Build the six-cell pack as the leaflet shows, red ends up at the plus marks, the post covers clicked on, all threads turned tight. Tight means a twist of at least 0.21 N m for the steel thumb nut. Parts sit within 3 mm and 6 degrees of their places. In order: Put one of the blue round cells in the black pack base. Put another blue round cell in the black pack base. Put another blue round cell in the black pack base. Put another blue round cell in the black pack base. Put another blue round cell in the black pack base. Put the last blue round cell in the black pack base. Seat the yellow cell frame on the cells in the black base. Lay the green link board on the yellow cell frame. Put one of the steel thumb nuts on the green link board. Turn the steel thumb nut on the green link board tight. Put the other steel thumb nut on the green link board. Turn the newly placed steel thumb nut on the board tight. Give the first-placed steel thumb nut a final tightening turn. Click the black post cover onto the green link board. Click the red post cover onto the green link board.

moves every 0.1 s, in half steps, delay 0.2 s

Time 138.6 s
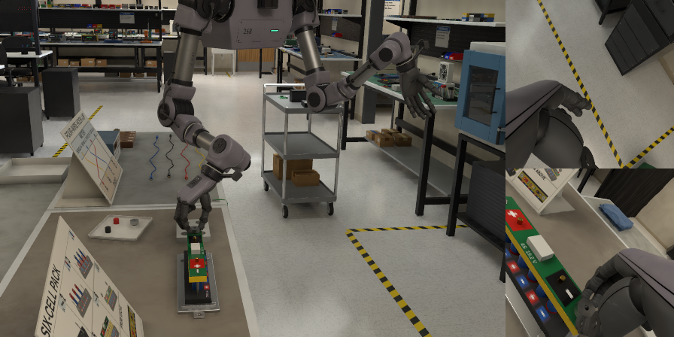C517 R465641586501600500409501458019t514529624i522564625m505562624r488543556l472540550e444580665 L648570683553559439487434426096t515512623i526395624m505394625r484394622l460398603e564575725

R500500497502540501500
hold
R501500498502502501500
hold
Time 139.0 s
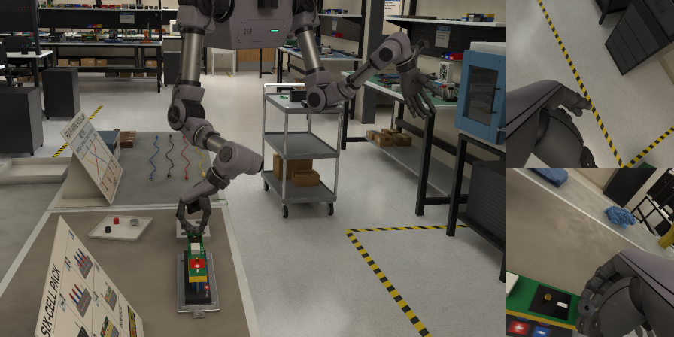C517 R465641586500600499401500515019t514530624i522565625m505563624r488543556l472540550e452579653 L648570683553559439487434426096t515512623i526395624m505394625r484394622l460398603e564575725

hold
R498498499t502508498i500496499m500498499
Rt500499500i500499500m500499500
Ri500501500m500501500
R501496498
R501488498t501500500i500501500m500501500
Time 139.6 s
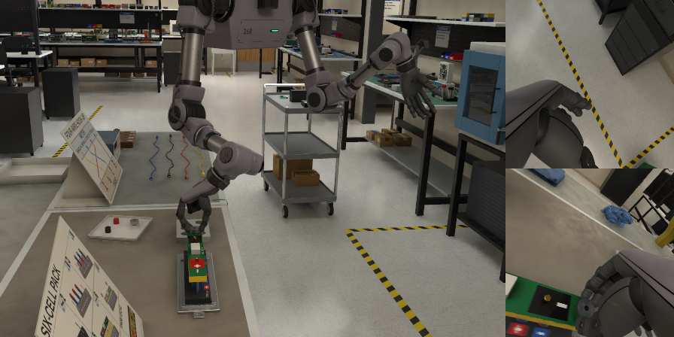C517 R465641586500600500401500516021t514528624i522565625m505563624r488543556l472540550e453579653 L648570683553559439487434426096t515512623i526395624m505394625r484394622l460398603e564575725

R498478503499500502500t500499500i500501500m500501500
R482474522494496505500t500495500i500505500m500505500
R466478544485490511500t500492500i501508500m500509500r500498504l500499504
R449488567478484516500t501491500i501509500m500510501r500497506
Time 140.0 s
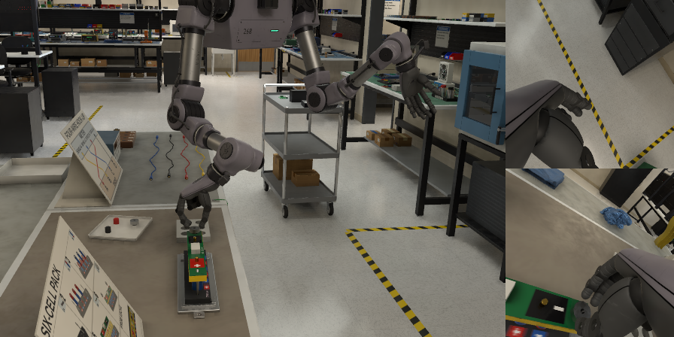C517 R464638586499600499401499516024t514527624i522567625m505565624r488543556l472540550e452579653 L648570682553558439487434426096t515512623i526395624m505394625r484394622l460398603e564575725

R439496579474482519500r500497507l500499504
R432498584473482517500r500499506l500499504
R431498586472484515500r500500504l500499504
R431498583480482510500l500499504
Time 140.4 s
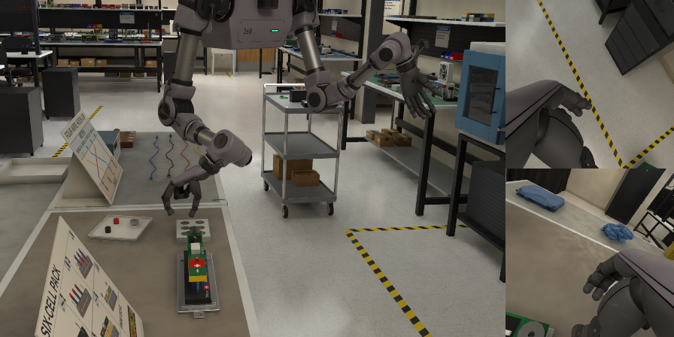C517 R452635600488598482401489505043t515518624i523576625m505575625r489540563l473539555e442580672 L648570683553559439487434426096t515512623i526395624m505394625r484394622l460398603e564575725

R431500579488480506500r500500501
R429500579497480500500
R430502580507480497500
R430502573516478494500
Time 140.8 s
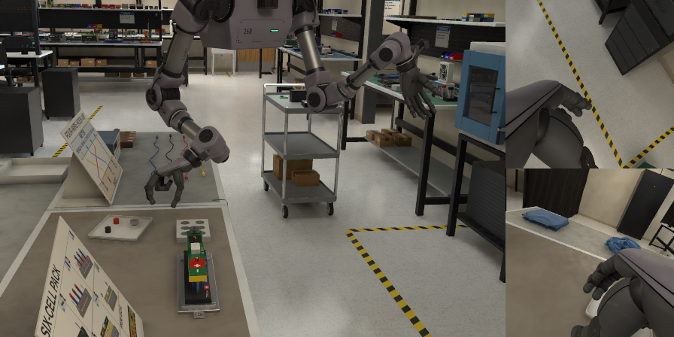C517 R437634617486594468402483493044t515517624i523577625m505576625r489540566l473538559e428571696 L648570683553559439487434426096t515512623i526395624m505394625r484394622l460398603e564575725

R429502575525476493500
R429504572530478492500
R433510570532478493500
R441532561529482494500
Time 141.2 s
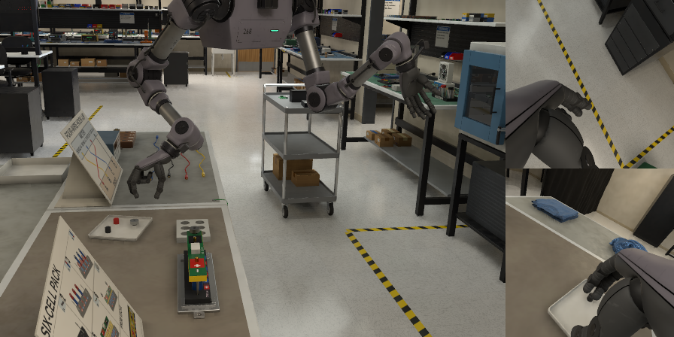C517 R422635634494598480404489475044t515517624i523577625m505576625r489540566l473538559e410555708 L648570683553559439487434426096t515512623i526395624m505394625r484394622l460398603e564575725

R455554549523486495500
R477570525514492498500
R491572509
R500556500
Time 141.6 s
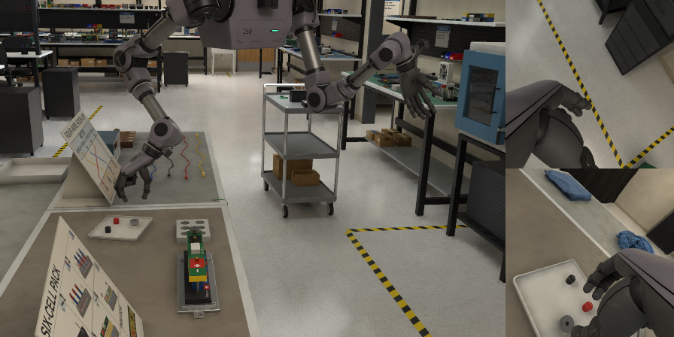C517 R411644647500600499408500461044t515517624i523577625m505576625r489540566l473538559e400543709 L648570683553559439487434426096t515512623i526395624m505394625r484394622l460398603e564575725

R500534500
R500516500
hold
hold
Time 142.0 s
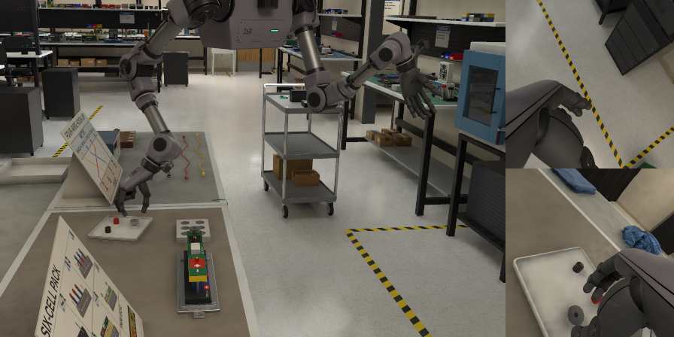C517 R411654648500600500408500461044t515517624i523577625m505576625r489540566l473538559e405550708 L648570683553559439487434426096t515512623i526395624m505394625r484394622l460398603e564575725

hold
R500506500
R500514500
R500524500
R501532498
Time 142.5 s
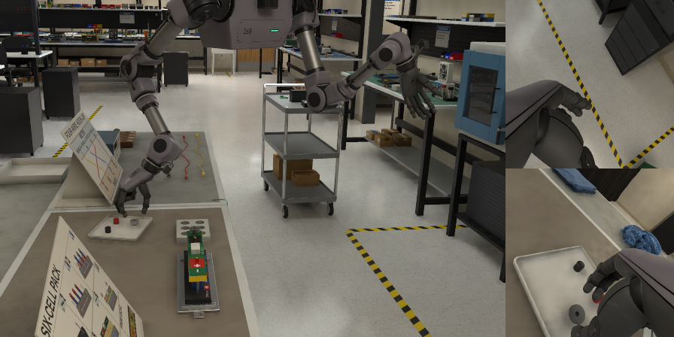C517 R411655647500600500408500461044t515517624i523577625m505576625r489540566l473538559e405550708 L648570683553559439487434426096t515512623i526395624m505394625r484394622l460398603e564575725

R500528500
R500518500
R498508499
hold
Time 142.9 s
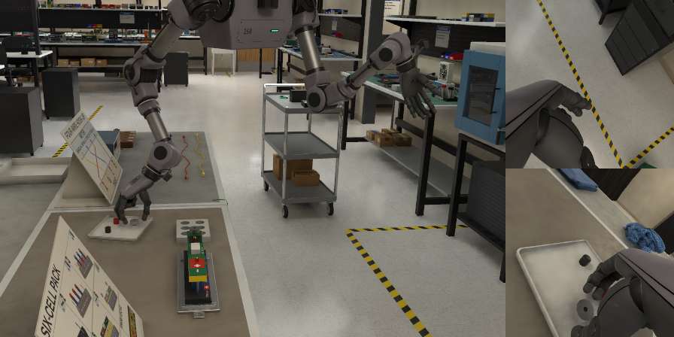C517 R411661647500600500408500461044t515517624i523577625m505576625r489540566l473538559e408554706 L648570683553559439487434426096t515512623i526395624m505394625r484394622l460398603e564575725

R500500500
hold
Rt500502500i500498500m500498500
Rt500505500i500495500m500495500
Rt500509500i499492500m500492500
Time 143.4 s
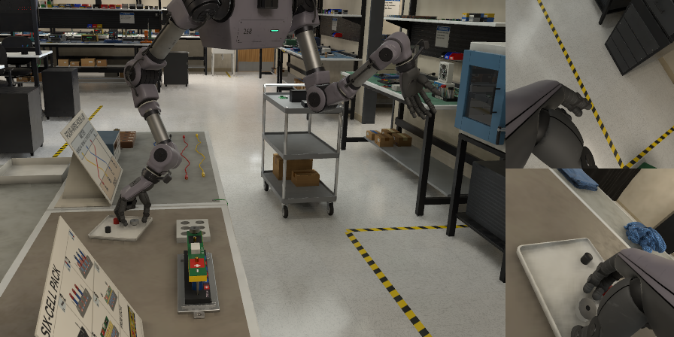C517 R411662647500600500408500461044t515517624i523577625m505576625r489540566l473538559e409555706 L648570683553559439487434426096t515512623i526395624m505394625r484394622l460398603e564575725

Rt500511500i499490500m500490500
Ri499492500m500496500
Rt500504499i500497499m500497499
Rt501509497i500495498m500495498r500500498l500500498
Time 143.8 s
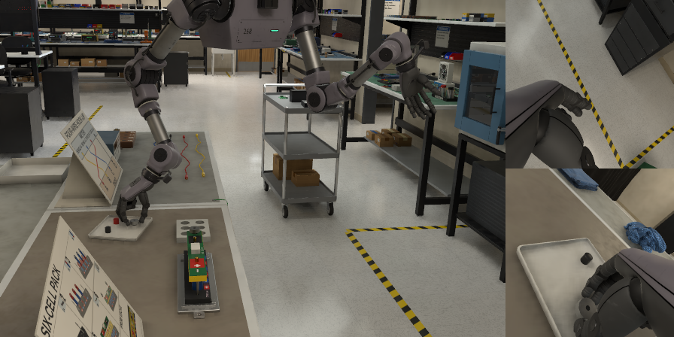C517 R411662647500600500408500461025t515527624i522567625m505566625r489540566l473538559e409555706 L648570683553559439487434426096t515512623i526395624m505394625r484394622l460398603e564575725

Rt502515495i499492498m500492497r500500497
R500498500l500500497
R500488500t501511497i500494499r500500497
R500478497504494501500t500508498i500495498m500495498r500500497l500500498
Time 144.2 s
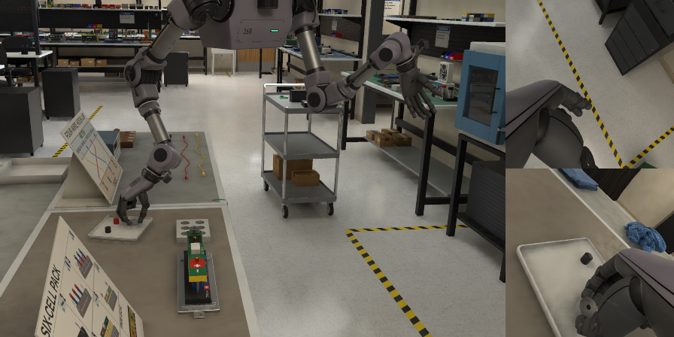C517 R411662647500600500408500461020t515530623i522565625m505565625r489540563l473538558e409555706 L648570683553559439487434426096t515512623i526395624m505394625r484394622l460398603e564575725

R499476492522478501500l500500498
R499480487536464501500i500495499r500500497l500500498
R500484483541458505500t501509498m500495499l500501498
R502488484544454507500r500501497l500501498
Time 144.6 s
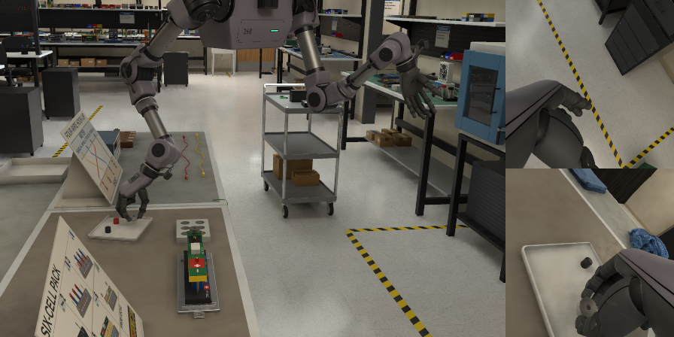C517 R411658647499599510412504452020t515529624i522565625m505565625r489540560l473538555e405552705 L648570683553559439487434426096t515512623i526395624m505394625r484394622l460398603e564575725

R502488484544454504500
R503488485542454503500l500501498
R503490485539456501500r500501499
R503492485537458500500
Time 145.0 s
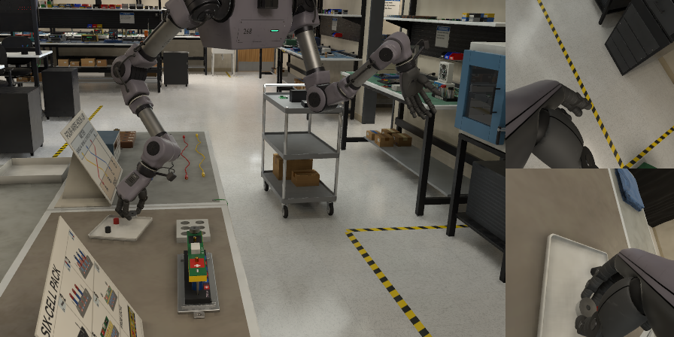C517 R410655645487591539432520429021t515529624i522565625m505565625r488541557l473539553e401552697 L648570683553559439487434426096t515512623i526395624m505394625r484394622l460398603e564575725

R502492484537460500500
R503492485534462500500m500495498r500501499l500501499
R503490485531462498500
R503490485532460496500
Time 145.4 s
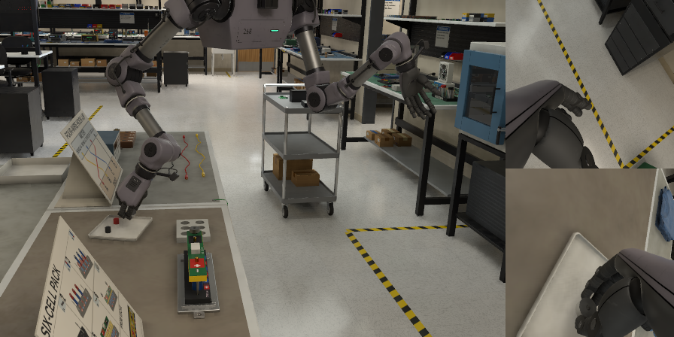C517 R410653642471578556456542420021t515529624i522565625m505565625r488542556l472540551e399552689 L648570683553559439487434426096t515512623i526395624m505394625r484394622l460398603e564575725

R503492482533460494500
R506492482533460492500
R504490481533458492500
R505490479534456490500
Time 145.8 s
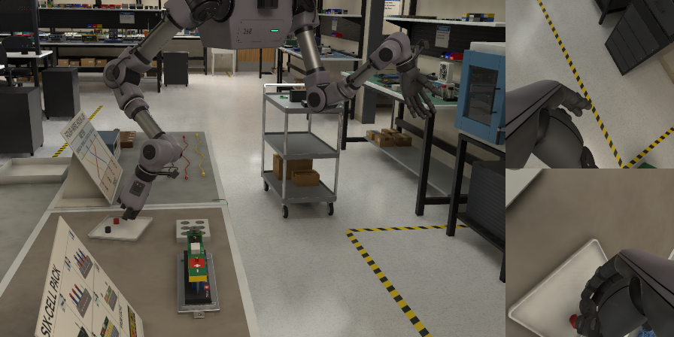C517 R410650639456564563482562424020t515529624i522565625m505565625r488543555l472541551e398554681 L648570683553559439487434426096t515512623i526395624m505394625r484394622l460398603e564575725

R506492477535454488500
R506490475535450488500
R507488473537448487500t500511497m500494497
R508488471536450484500t501512496i500494498m500493497
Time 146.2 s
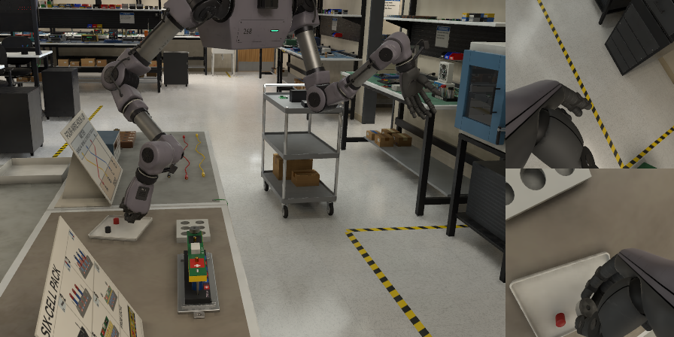C517 R411648634439552560511580442020t515529624i522565625m505565625r488543555l472541551e399555674 L648570683553559439487434426096t515512623i526395624m505394625r484394622l460398603e564575725

R509488467536448481500t501514496i500493498
R509488467535446478500
R510488468533446477500
R510486468532446476500
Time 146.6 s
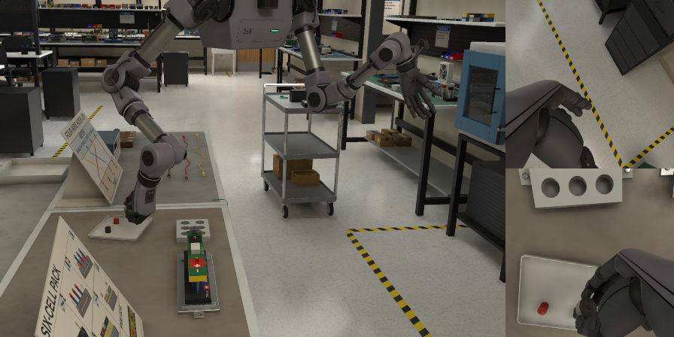C517 R412645627424546545539589475020t515530623i522564625m505565625r488543555l472541551e401557666 L648570683553559439487434426096t515512623i526395624m505394625r484394622l460398603e564575725

R512486467529448477500
R513486468527450475500
R513486468526452474500
R513486468526454474500
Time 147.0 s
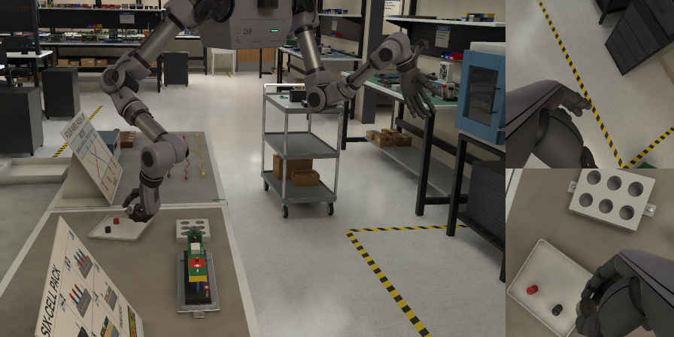C517 R414643619418552524556581515020t515530624i522564625m505565625r488543555l472541551e402557659 L648570683553559439487434426096t515512623i526395624m505394625r484394622l460398603e564575725

R516486467523454475500
R518488468521454474500
R517488470520458475500
R517486473520458475500
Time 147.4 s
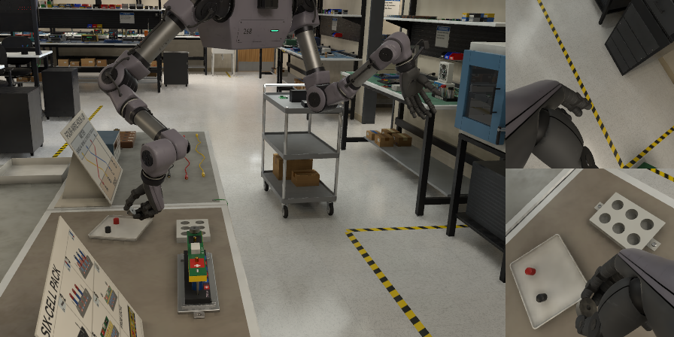C517 R418640612424565506559564549020t515530624i522564625m505565625r488543555l472541551e402555652 L648570683553559439487434426096t515512623i526395624m505394625r484394622l460398603e564575725

R517486473519460474500
R519488474517460473500
R520488472518458471500
R523488475518456471500
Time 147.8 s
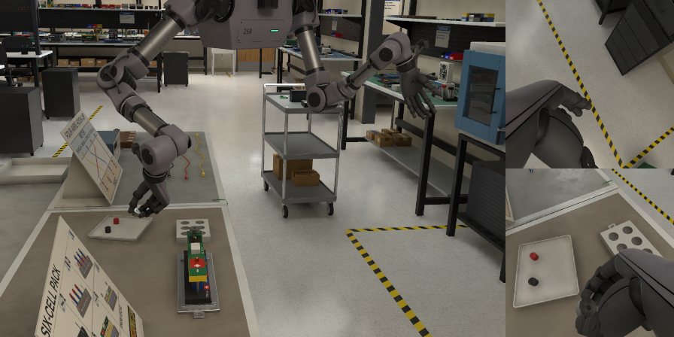C517 R422638605438579495550544575020t515530624i522564625m505564625r488543555l472541551e403553646 L648570683553559439487434426096t515512623i526395624m505394625r484394622l460398603e564575725

R524488473517456470500
R526488474518456468500
R529488474517454466500
R527488475517454463500
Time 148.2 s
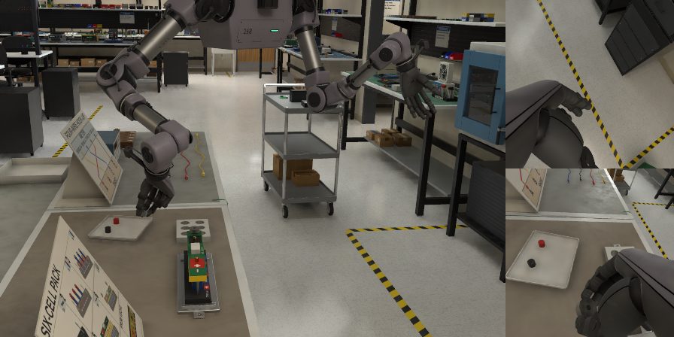C517 R428636599461591489528523593020t515530624i522564625m505564625r488543555l472541551e404552641 L648570683553559439487434426096t515512623i526395624m505394625r484394622l460398603e564575725

R527488475518454464500
R526488477520456468500
R522494484516468477500t501511497i500494498m500494498
R514496488510478485500t501508498i500496499m500495498
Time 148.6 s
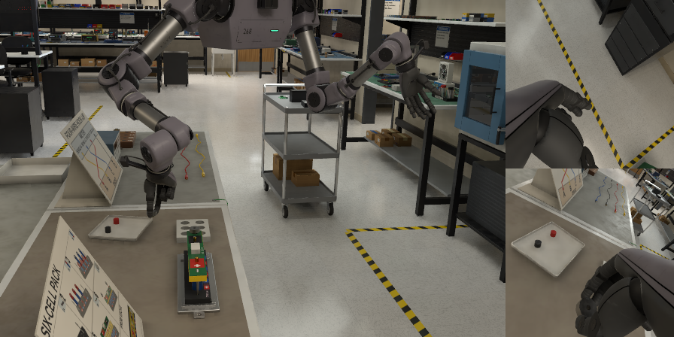C517 R436633594490599494498506600020t515530624i522564625m505564625r488543555l472541551e407552635 L648570683553559439487434426096t515512623i526395624m505394625r484394622l460398603e564575725

R506498495505490493500
hold
Rt500509498
hold
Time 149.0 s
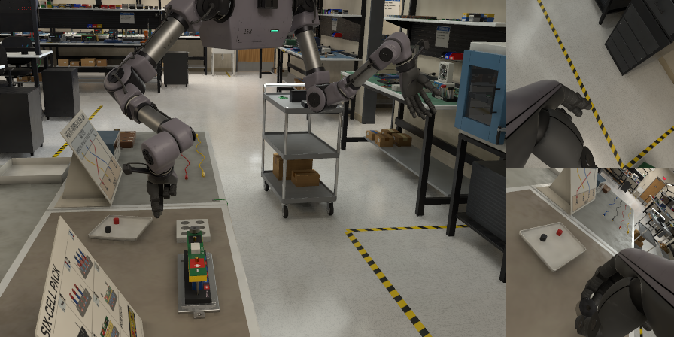C517 R439633592500600500485500599020t515529624i522565625m505564625r488543555l472541551e412555633 L648570683553559439487434426096t515512623i526395624m505394625r484394622l460398603e564575725

B500499501
B503492508
B509479521
B516465534
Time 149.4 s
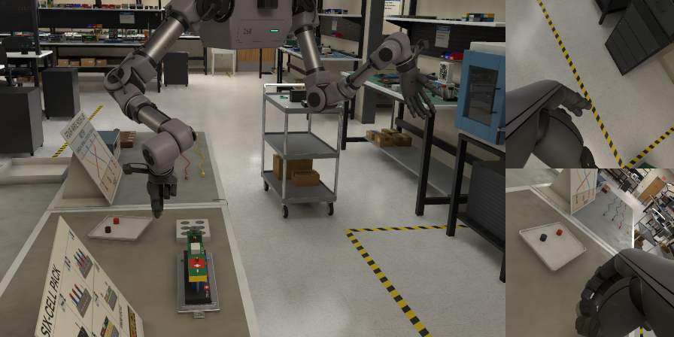C517 R439633592500600500485500599021t514529624i522564625m505564625r488543555l472541551e412555633 L648570683553559439487434426096t515512623i526395624m505394625r484394622l460398603e564575725

B521455544
B522451549
B520454546
B517462538
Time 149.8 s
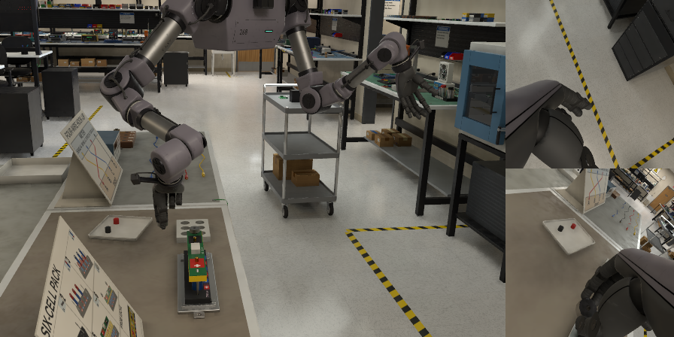C517 R447633570500600500474500597021t514529624i522564625m505564625r488543555l472541551e414555612 L645570683560558445495434425096t515512623i526395624m505394625r484394622l460398603e558575718

B512473526
B505489512
hold
hold
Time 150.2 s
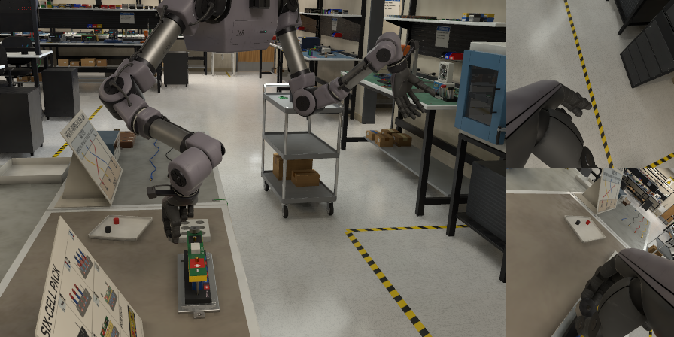C517 R456632550500600500464500593021t514529624i522564625m505564625r488543555l472541551e421555586 L642570683565558451503434425096t515512623i526395624m505394625r484394622l460398603e551575708

hold
hold
hold
R503500490
